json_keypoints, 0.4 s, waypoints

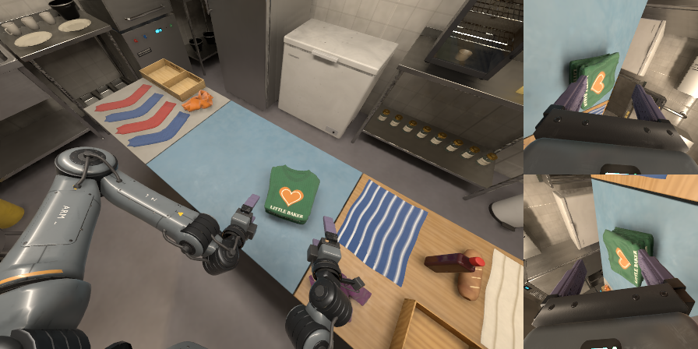R 396 -132 215, 84 3 -54, -54 2 -84, 93. L 405 109 215, 84 -8 -54, 54 -2 84, 82. Base. Head 17 60. Camera 224 20 797, 48 15 -87, 30 -95 0
{"right": {"points": [294.9, -134.7, 279.5, 426.5, -132.6, 262.7, 365.4, -130.5, 167.2]}, "left": {"points": [304.3, 118.9, 279.5, 432.4, 108.3, 257.4, 377.2, 110.5, 171.7]}, "base": [0.0, 0.0, 0.000], "head": [0.302, 1.049]}

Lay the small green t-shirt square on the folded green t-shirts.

{"right": {"points": [296.1, -158.5, 293.0, 427.0, -156.3, 271.1, 362.2, -154.7, 178.0]}, "left": {"points": [306.8, 141.4, 292.2, 437.4, 131.2, 270.5, 372.6, 133.3, 177.2]}}
